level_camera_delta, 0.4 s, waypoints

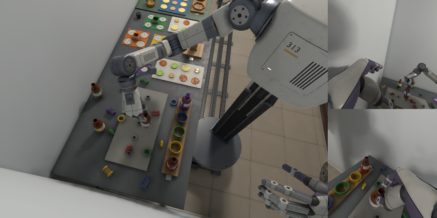R -43 679 312, 33 94 -1, -3 0 -100, 8, tips 15 30 124, 15 61 126, 7 45 63, -10 42 56, -22 42 51. L 296 446 52, -57 52 63, 82 41 40, 96, tips 15 11 123, 21 -104 125, 4 -104 125, -13 -105 122, -28 -103 103. Base. Camera 860, 4 89 45, 100 -5 0

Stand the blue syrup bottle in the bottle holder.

R653511552501465499492t501514496i502487496m500500500r500500501l501500500 L500500500t500500500i500500500m500500500l500500500 B500500500
